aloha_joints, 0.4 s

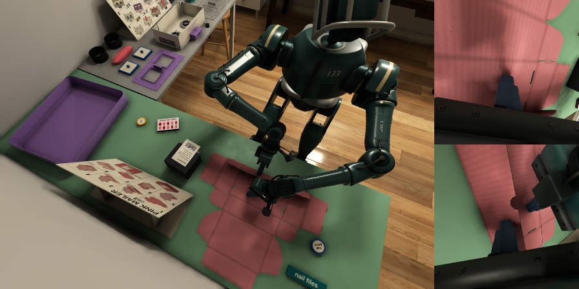R joints 91 19 -101 106 -124 76 -2, 489 -9 831, 51 5 -86, 86 8 51, 0. L joints 84 19 -98 68 -77 52 46, 583 -2 797, 15 -48 -86, 1 -87 49, 0. Torso joints 293. Base. Camera 849 40 1720, -38 -28 -88, -53 85 -4
[1.467, 0.326, -1.706, 1.187, -1.346, 0.902, 0.805, 0.00, 1.580, 0.336, -1.766, 1.850, -2.159, 1.332, -0.031, 0.00, 0.293, 0.000, 0.000, 0.000]

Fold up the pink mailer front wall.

[1.455, 0.316, -1.709, 1.169, -1.336, 0.914, 0.793, 0.00, 1.536, 0.325, -1.827, 1.841, -2.355, 1.293, 0.048, 0.00, 0.293, 0.000, 0.000, 0.000]
